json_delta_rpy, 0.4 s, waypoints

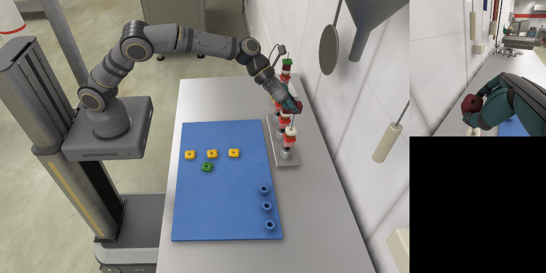R 685 -109 238, 68 1 -74, 0 -100 -1, 16, tips 13 19 104, 13 58 105, 6 37 53. Base. Camera 463 -767 794, -6 70 -71, 100 1 -7

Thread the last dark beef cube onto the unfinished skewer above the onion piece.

{"arm": {"position": {"x": -0.3, "y": 0.0, "z": -59.4}, "rotation": {"roll": 0.0, "pitch": -0.1, "yaw": 0.0}, "grip": 0.01, "thumb": {"thumb_x": 2.0, "thumb_y": 8.0, "thumb_z": -1.0}, "index": {"index_x": 1.0, "index_y": -8.4, "index_z": -1.7}, "middle": {"middle_x": 0.0, "middle_y": -0.5, "middle_z": 0.6}}, "base": {"forward": 0.1, "left": 0.1, "turn_left": 0.0}}
